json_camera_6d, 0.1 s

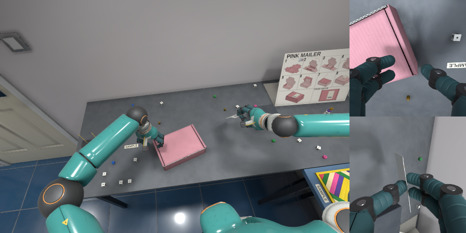R 306 -7 778, -21 -16 96, -27 -94 -22, 0, tips 0 -9 145, 12 6 146, -12 8 146. L -99 124 778, 13 54 83, -99 6 12, 35, tips 0 27 145, 12 -25 147, -12 -26 147. Base. Camera 848, -5 -56 -83
{"right": {"position": [0.306, -0.007, 0.778], "rotation": [-0.940, 0.307, -0.149, -0.272, -0.937, -0.218], "gripper": 0.000, "thumb": [0.000, -0.009, 0.145], "index": [0.012, 0.006, 0.146], "middle": [-0.012, 0.008, 0.146]}, "left": {"position": [-0.099, 0.124, 0.778], "rotation": [-0.017, 0.841, -0.541, -0.992, 0.055, 0.117], "gripper": 0.035, "thumb": [0.000, 0.027, 0.145], "index": [0.012, -0.025, 0.147], "middle": [-0.012, -0.026, 0.147]}, "base": [0.000, 0.000, 0.000]}

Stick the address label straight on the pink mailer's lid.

{"right": {"position": [0.253, 0.005, 0.774], "rotation": [-0.923, 0.344, -0.174, -0.302, -0.926, -0.227], "gripper": 0.000, "thumb": [0.000, -0.007, 0.144], "index": [0.012, 0.005, 0.146], "middle": [-0.012, 0.007, 0.146]}, "left": {"position": [-0.099, 0.123, 0.777], "rotation": [-0.018, 0.842, -0.540, -0.991, 0.055, 0.119], "gripper": 0.036, "thumb": [0.000, 0.027, 0.145], "index": [0.012, -0.026, 0.147], "middle": [-0.012, -0.026, 0.147]}, "base": [0.000, 0.000, 0.000]}
